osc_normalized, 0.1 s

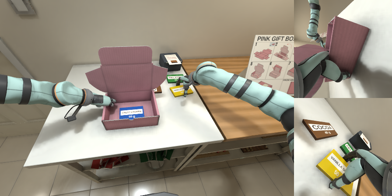R 614 -276 871, 1 0 -100, 99 16 1, 72, tips 13 -3 105, 18 80 106, 4 82 105. L 542 104 883, 49 -9 -87, 8 100 -6, 5, tips 13 -28 104, 18 -45 105, 4 -46 104. Base. Head -8 38. Camera 170 -12 1322, 66 -11 -74, -14 -99 2

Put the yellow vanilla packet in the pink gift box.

[0.000, 0.000, 0.000, 0.000, 0.000, 0.000, -0.50, 0.003, 0.045, 0.001, -0.003, -0.021, 0.004, 0.000, -0.030, 0.000, 0.000, 0.000, 0.000, 0.000, 0.000, 0.000, 1.00, 0.000, 0.000, 0.000, 0.000, 0.000, 0.000, 0.000, 0.000, 0.000, 0.000, 0.000, 0.000, 0.000, 0.000]
